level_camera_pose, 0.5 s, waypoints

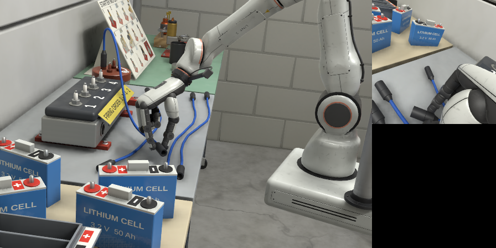R -37 543 1334, 7 97 -22, -95 -1 -32, 7, tips 21 41 177, 23 77 179, 9 62 91, -14 58 81, -31 59 73. Base. Camera 592, 3 34 94, 100 -9 0
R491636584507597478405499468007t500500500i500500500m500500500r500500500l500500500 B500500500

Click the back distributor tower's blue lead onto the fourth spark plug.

R483614598489599504407491464000t504540486i508462481m500502498r500502500l501500500 B499500500
